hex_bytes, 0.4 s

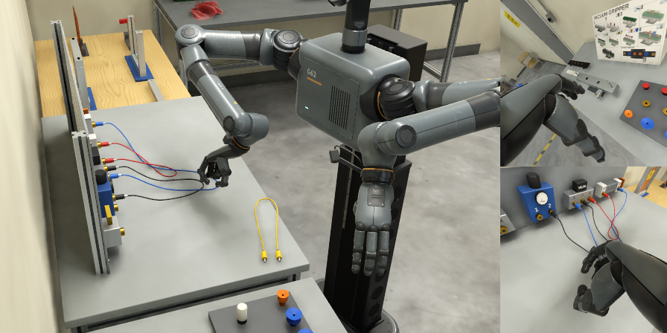R -92 962 1383, -14 89 -43, -71 21 67, 11, tips 18 27 108, 26 65 109, 6 44 75, -13 40 67. L 239 772 896, 0 100 0, 13 0 99, 96, tips 17 13 122, 29 -106 123, 6 -107 125, -18 -107 121. Base. Camera 1075, 1 54 84, 100 -2 0

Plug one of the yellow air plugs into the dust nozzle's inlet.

6DC2CB8C38A87F254CE3F800800800800800800800800800800800800800800800800800800000800800800800800800800800800800800800800800800
